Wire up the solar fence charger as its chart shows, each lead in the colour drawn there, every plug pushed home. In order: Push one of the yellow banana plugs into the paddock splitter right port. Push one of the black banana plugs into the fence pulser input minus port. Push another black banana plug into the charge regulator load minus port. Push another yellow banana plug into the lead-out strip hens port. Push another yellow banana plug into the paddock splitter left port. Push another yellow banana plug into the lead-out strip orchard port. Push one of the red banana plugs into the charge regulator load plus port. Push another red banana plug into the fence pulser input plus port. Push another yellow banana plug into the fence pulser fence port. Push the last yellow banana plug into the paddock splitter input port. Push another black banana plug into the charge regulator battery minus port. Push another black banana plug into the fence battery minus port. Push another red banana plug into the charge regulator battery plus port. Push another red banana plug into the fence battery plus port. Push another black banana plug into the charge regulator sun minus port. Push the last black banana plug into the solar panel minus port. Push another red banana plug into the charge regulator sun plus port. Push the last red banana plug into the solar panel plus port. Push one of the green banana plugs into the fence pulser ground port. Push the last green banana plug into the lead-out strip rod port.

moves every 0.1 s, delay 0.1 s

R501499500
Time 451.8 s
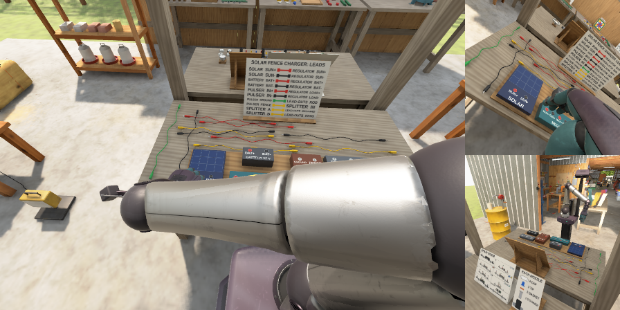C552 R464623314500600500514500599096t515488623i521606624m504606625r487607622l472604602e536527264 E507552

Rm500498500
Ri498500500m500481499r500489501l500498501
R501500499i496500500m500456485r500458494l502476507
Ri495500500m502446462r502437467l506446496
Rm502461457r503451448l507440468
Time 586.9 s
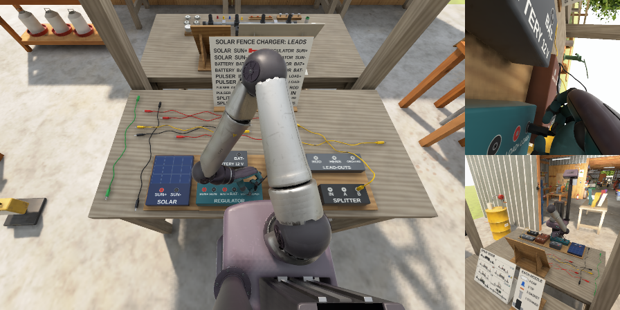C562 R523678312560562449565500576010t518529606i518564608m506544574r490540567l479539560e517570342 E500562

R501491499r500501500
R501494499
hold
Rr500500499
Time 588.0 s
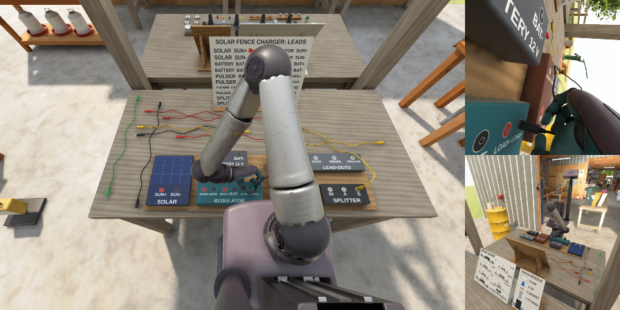C562 R523675312560562449565500576003t518534606i519560608m506544574r490541566l479539560e517568341 E500562

Rt500501500i500495500
Rt500497500i500495500
Rt500498500i500499500
Rt501509495i502491494m500500499r500500498l500500499
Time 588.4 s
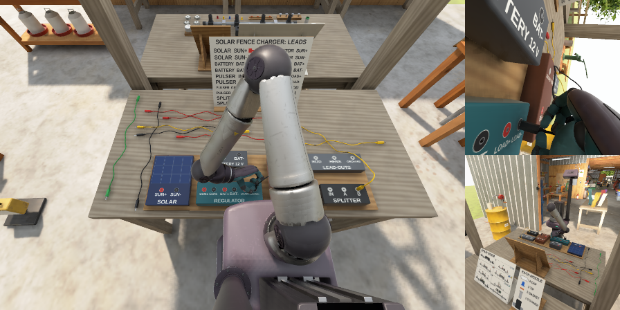C562 R523675312560562449565500576001t518533606i519555609m506544574r490541566l479539560e517568341 E500562

Rt502517491i504485490m500500497r500500497l500500497
Rt502521487i504481486r500500497l501500497
Rt503522487i505480485m500500497r500500497
Rt503522486i505479484m500500497r500500497l501501498
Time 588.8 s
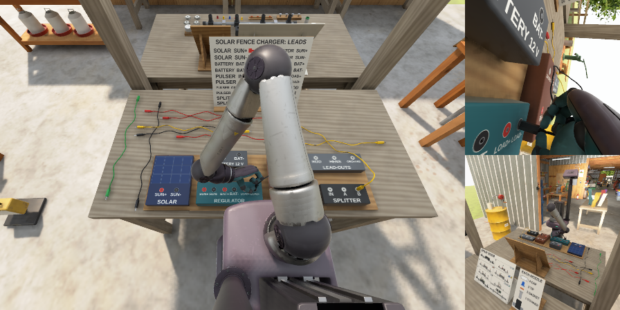C562 R523675312560562449565500576000t517535606i519556609m506544571r490541563l479540557e518568341 E500562

Rt503522486m500500497r500500497l500500498
Rt504525483i506476481m500500497r500500497l500500498
Rt504526482i506476479m500500497r500500497l500500498
R501502499i506475479m500500497l500501498
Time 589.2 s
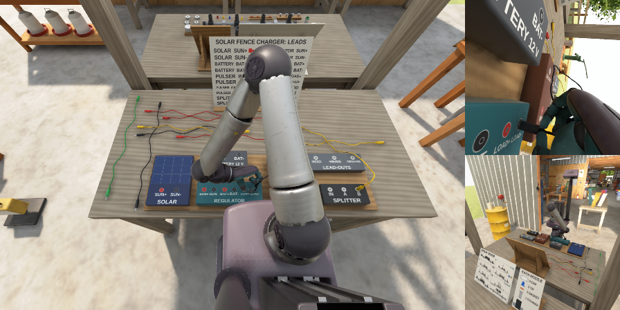C562 R523675312560562449565500576000t517536606i518556610m507544567r490540560l479540554e518568340 E500562

R501505499m500500497r500501498l500501498
R501507499
R501508499
R501509498m500501499r499501499l500501499
